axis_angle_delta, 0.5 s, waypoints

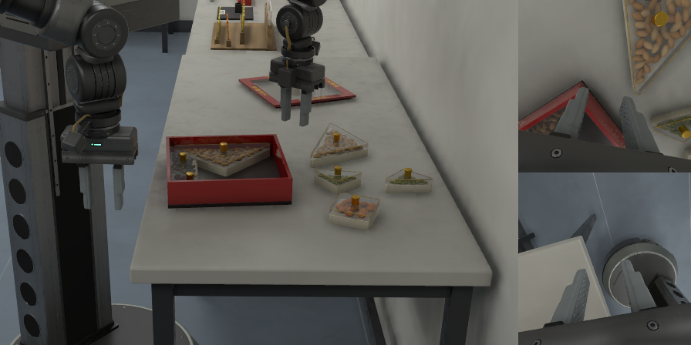R 426 -323 112, 0 0 -100, -81 -59 0, 38. L 404 234 97, -1 0 -100, 100 -3 -1, 38. Base. Camera 1353 -1122 691, -56 73 -40, 79 62 2

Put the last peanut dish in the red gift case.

right position: 0.0 0.0 0.0
left position: 4.9 9.5 -1.0; rotation: 0.03 0.00 1.00 18.7
base: 0.0 0.0 0.0
